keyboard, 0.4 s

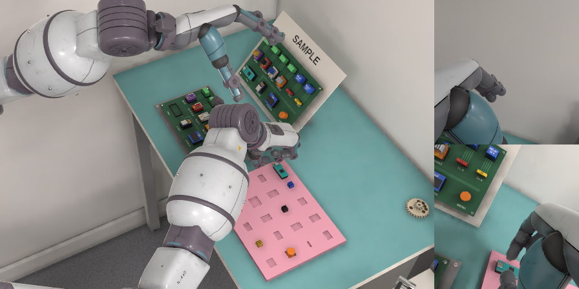R 139 1118 875, 0 100 4, 93 -2 36, 7, tips 24 39 133, 26 78 135, 8 54 93. L 72 722 791, 70 66 -26, -51 21 -84, 119, tips 21 14 152, 30 -130 154, 6 -130 154. Base. Camera 1988, 0 77 64, 100 0 0

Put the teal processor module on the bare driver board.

R> d19 f17 s9
